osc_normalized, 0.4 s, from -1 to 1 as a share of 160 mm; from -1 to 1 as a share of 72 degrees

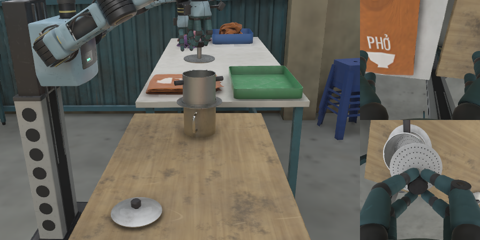R 541 -125 346, 0 -1 -100, 40 -92 1, 1, tips 20 -9 131, 19 9 130, -19 9 130, -19 -11 131. L 475 237 269, 2 2 -100, 11 -99 -2, 112, tips 19 79 123, 19 -79 124, -19 -78 124, -19 78 124. Base. Camera 558 -1418 557, -7 93 -36, 100 6 -3

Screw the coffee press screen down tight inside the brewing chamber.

[-0.012, 0.147, -0.216, 0.005, -0.004, 0.105, 0.97, 0.000, 0.000, 0.000, 0.000, 0.000, 0.000, 0.000, 0.000, 0.000, 0.000, 0.000, 0.000, 0.000, 0.003, -0.001, 0.000, 0.000, 0.000, -1.00, 0.000, 0.000, 0.000, 0.000, 0.000, 0.000, 0.000, 0.000, 0.000, 0.000, 0.000, 0.000, 0.000, 0.000, 0.000]
